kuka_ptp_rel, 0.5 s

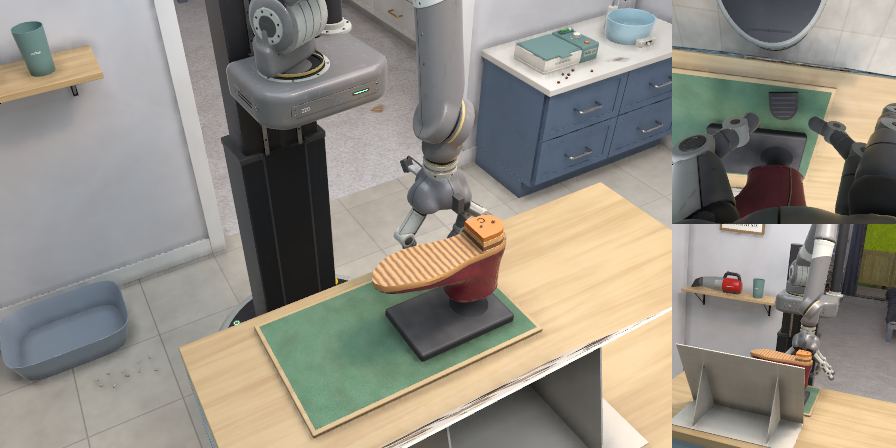R joints -25 37 -11 133 24 15 -106, 422 95 81, -1 -1 -100, -1 100 -1, 66, tips 0 -45 171, 30 124 157, 0 44 174, -30 124 157. Torso joints 879. Camera 1162 -502 909, -69 36 -63, 50 86 -5

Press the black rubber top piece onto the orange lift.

PTP_REL {A1 3.90, A2 4.80, A3 4.15, A4 -1.35, A5 0.52, A6 -4.90, A7 -1.49}
